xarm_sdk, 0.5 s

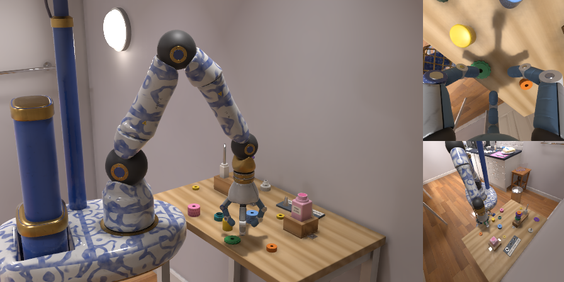R 374 -73 44, 1 0 -100, 55 -83 0, 55, tips 0 -36 137, 31 17 137, -31 17 137. Base. Camera -187 -1230 725, 35 88 -31, 93 -37 0
arm.set_servo_cartesian([373.5, -73.4, 44.2, 179.8, -0.6, 33.4])
arm.set_gripper_position(328)
arm.move_thumb(0.0, -35.5, 136.7)
arm.move_index(30.8, 17.5, 136.8)
arm.move_middle(-30.7, 17.4, 136.7)
base.move(0.0, 0.0, 0.0)

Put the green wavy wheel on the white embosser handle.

arm.set_servo_cartesian([364.0, -71.5, 43.8, 179.9, -0.5, 33.3])
arm.set_gripper_position(331)
arm.move_thumb(0.0, -35.2, 137.3)
arm.move_index(31.1, 17.6, 136.9)
arm.move_middle(-31.2, 17.5, 136.9)
